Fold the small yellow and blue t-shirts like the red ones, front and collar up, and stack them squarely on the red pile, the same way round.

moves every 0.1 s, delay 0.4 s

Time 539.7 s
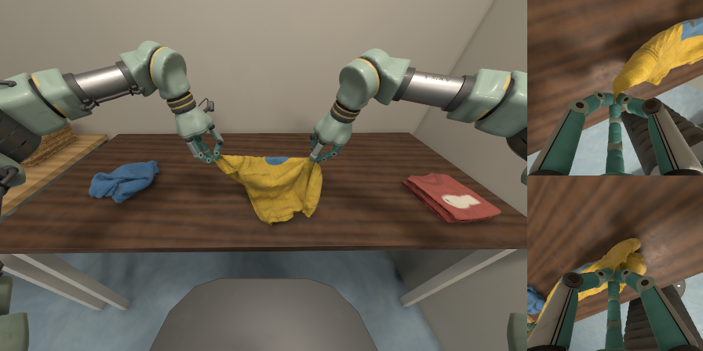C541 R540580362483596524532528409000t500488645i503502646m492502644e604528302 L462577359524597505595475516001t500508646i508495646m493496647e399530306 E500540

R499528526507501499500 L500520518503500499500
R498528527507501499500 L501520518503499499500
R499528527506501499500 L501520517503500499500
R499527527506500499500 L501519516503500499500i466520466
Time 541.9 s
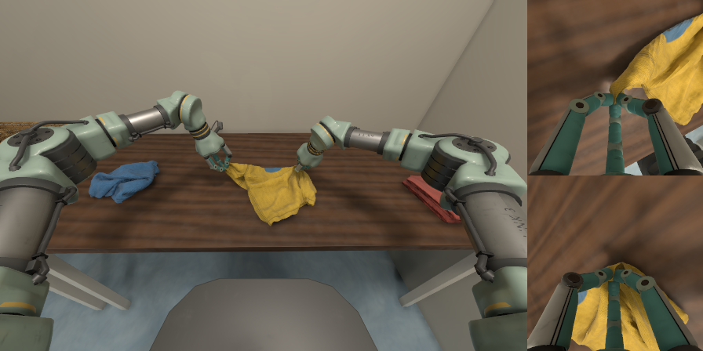C541 R539613394488588546531548418001t500488645i504502646m491503644e593551314 L463601380527595516594470515001t500509646i507495646m493496647e406546313 E500540

R507494499i501500500
R508489500m501500500
R508484500
R507479499499499499500i499500500
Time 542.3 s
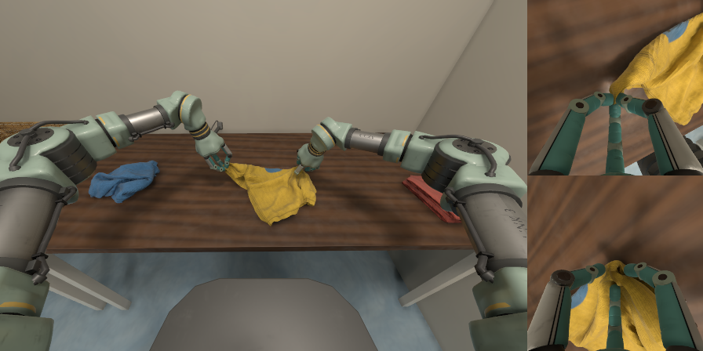C541 R540613394488588546531548418038t500473647i523513647m477513647e594551313 L463601380527595516594470515001t500509646i507495646m493496647e406546313 E500540

R506475496497497499500
R504469491494495498500
R503464484492494497500
R498468472489492495500
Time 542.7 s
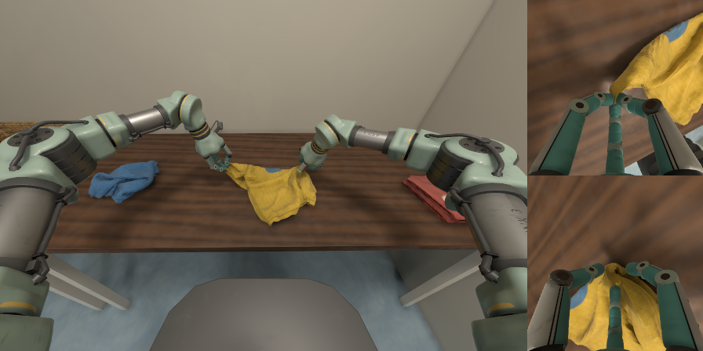C541 R542610394488588546531548418037t500474646i523513647m477513647e595549312 L463601380527595516594471515001t500508646i507495646m493496647e406546313 E500540

R494478462487490494500
R485489455488490494500
R478496453490492495500
R472499453491494496500
